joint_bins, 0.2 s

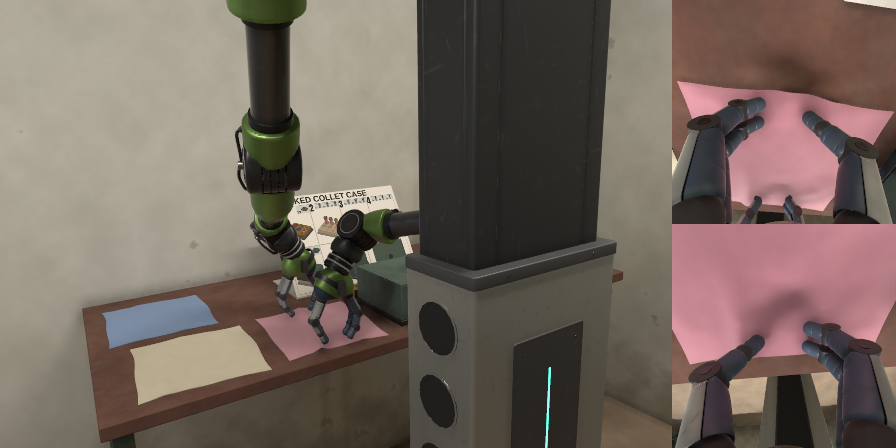R joints -27 -7 85 38 -64 105, 366 -9 17, 0 -2 -100, -1 -100 2, 41, tips 0 -30 145, 12 29 147, -12 27 146. L joints -19 28 39 43 -61 89, 561 -13 17, 0 2 -100, -1 -100 -2, 41, tips 0 29 145, 12 -28 146, -12 -29 147. Torso joints 832. Base. Camera -531 480 474, 86 -48 -20, -49 -87 -4

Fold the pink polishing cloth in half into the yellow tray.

128 128 127 128 128 128 78 128 128 128 128 128 128 128 130 129 128 128 127 128 128 127 79 128 129 128 128 128 128 128 128 128 128 128 128 128
